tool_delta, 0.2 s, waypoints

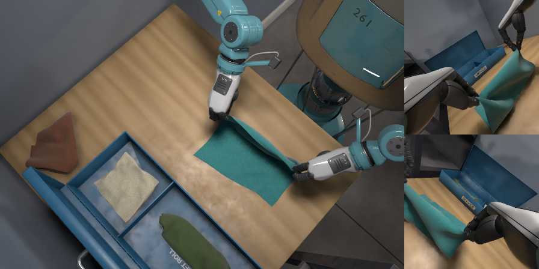R 62 801 297, 10 99 -11, -55 -3 -84, 0, tips 14 40 125, 21 50 125, 5 47 126. L 240 812 159, -35 93 4, 83 29 47, 0, tips 13 -39 125, 20 -50 125, 4 -49 126. Base. Camera 1773, 1 96 29, 100 -1 0

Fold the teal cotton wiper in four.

R497514507502500498500t502516494i499489496m500496498 L495493505502500500500t503479492i500512495m500507496 B500500500
